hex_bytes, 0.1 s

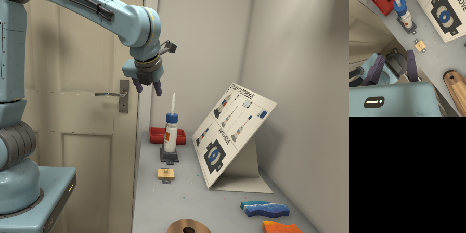R -40 112 673, 23 81 54, 91 1 -41, 52. Camera 1222, 2 26 97, 100 -9 0

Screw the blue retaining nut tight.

done
